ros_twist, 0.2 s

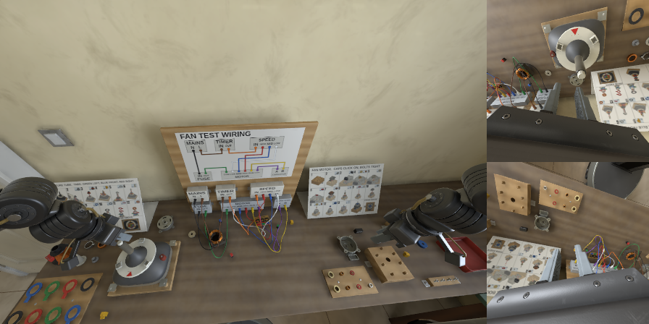R 325 -448 352, 17 10 -98, -48 88 1, 28. L 408 384 308, 25 -8 -96, 39 92 3, 28. Base. Camera 134 -6 865, 74 -6 -67, -7 -100 0

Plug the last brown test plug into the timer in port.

right_twist: {linear: {x: 0.000, y: 0.000, z: 0.000}, angular: {x: 0.00, y: 0.00, z: 0.00}}
right_gripper: {position: 0.028}
left_twist: {linear: {x: -0.170, y: 0.142, z: 0.083}, angular: {x: 0.00, y: 0.18, z: -0.20}}
left_gripper: {position: 0.028}
cmd_vel: {linear: {x: 0.000, y: 0.000}, angular: {z: 0.00}}
